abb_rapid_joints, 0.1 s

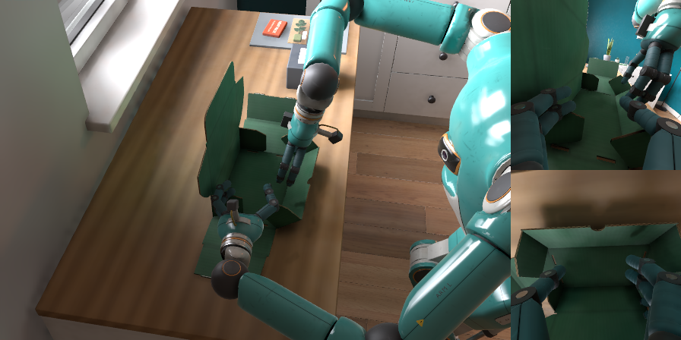R joints 121 40 -78 104 85 -88 4, 485 13 90, 22 -2 -98, 6 100 -1, 88, tips 0 -54 146, 12 51 147, -12 51 147. L joints 59 51 -24 80 141 -64 11, 564 108 91, 5 -100 -4, -99 -5 11, 65, tips 0 43 142, 12 -42 143, -12 -36 143. Torso joints 367. Base. Camera 403 896 951, 13 -70 -71, -99 -17 -1
T_ROB_R: MoveAbsJ [121.1,39.8,-78.2,103.8,84.6,-88.3,4.5], vmax, fine, tool0;
T_ROB_R: g_MoveTo 87.7;
T_ROB_R: Set_thumb [0.0,-53.5,146.0];
T_ROB_R: Set_index [11.5,51.2,146.6];
T_ROB_R: Set_middle [-11.5,51.4,146.7];
T_ROB_L: MoveAbsJ [58.8,51.4,-24.2,80.1,141.3,-64.0,11.4], vmax, fine, tool0;
T_ROB_L: g_MoveTo 64.6;
T_ROB_L: Set_thumb [0.0,42.6,142.3];
T_ROB_L: Set_index [11.5,-41.9,143.4];
T_ROB_L: Set_middle [-11.5,-36.4,143.3];
Set_torso [366.9];
Set_base [0.0,0.0,0.0];

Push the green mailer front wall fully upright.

T_ROB_R: MoveAbsJ [123.5,35.8,-80.3,115.1,76.8,-90.8,20.4], vmax, fine, tool0;
T_ROB_R: g_MoveTo 85.5;
T_ROB_R: Set_thumb [0.0,-52.9,146.1];
T_ROB_R: Set_index [11.5,48.6,146.6];
T_ROB_R: Set_middle [-11.5,48.3,146.7];
T_ROB_L: MoveAbsJ [58.9,50.9,-24.9,78.3,141.1,-64.6,11.9], vmax, fine, tool0;
T_ROB_L: g_MoveTo 72.9;
T_ROB_L: Set_thumb [0.0,41.9,142.2];
T_ROB_L: Set_index [11.5,-42.0,143.4];
T_ROB_L: Set_middle [-11.5,-53.0,142.8];
Set_base [0.0,-0.1,0.0];
